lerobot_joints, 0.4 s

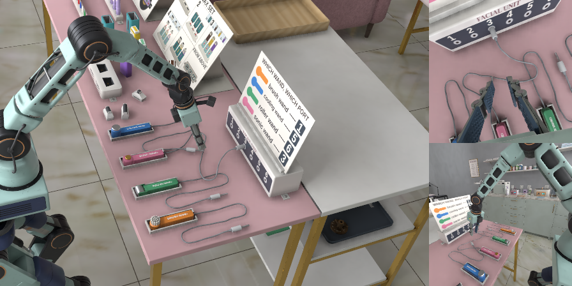R joints 8 33 15 104 -26 27 31, 614 23 92, 34 -4 -94, -11 -99 0, 32. Torso joints 302. Base. Camera -46 -1257 1465, 35 63 -69, 91 -39 11
{"j1.pos": 7.6, "j2.pos": 33.2, "j3.pos": 14.9, "j4.pos": 103.5, "j5.pos": -26.1, "j6.pos": 26.6, "j7.pos": 31.3, "grip.pos": 23, "t1.pos": 301.8, "forward.pos": 0.0, "left.pos": 0.0, "turn_left.pos": 0.0}

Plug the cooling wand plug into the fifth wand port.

{"j1.pos": -9.1, "j2.pos": 32.4, "j3.pos": 3.5, "j4.pos": 105.7, "j5.pos": -28.3, "j6.pos": 27.6, "j7.pos": 55.4, "grip.pos": 26, "t1.pos": 301.8, "forward.pos": 0.0, "left.pos": 0.0, "turn_left.pos": 0.0}
